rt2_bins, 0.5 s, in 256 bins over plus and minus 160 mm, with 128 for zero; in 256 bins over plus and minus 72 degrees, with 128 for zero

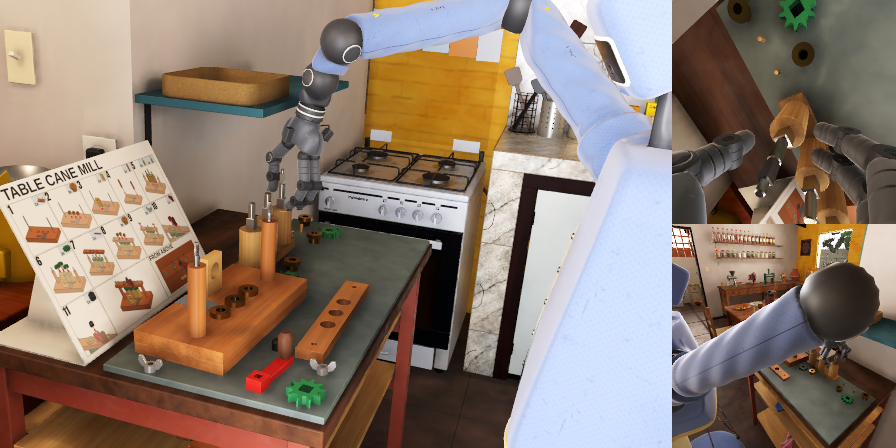R 802 -194 148, 25 6 -97, -93 30 -22, 63, tips 0 -43 176, 15 42 178, -15 42 178. Base. Camera -29 1018 573, 47 -82 -32, -85 -52 6

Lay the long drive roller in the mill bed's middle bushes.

0 132 129 102 129 128 129 149 128 128 128 128 128 128 128 128 128 128 128 128
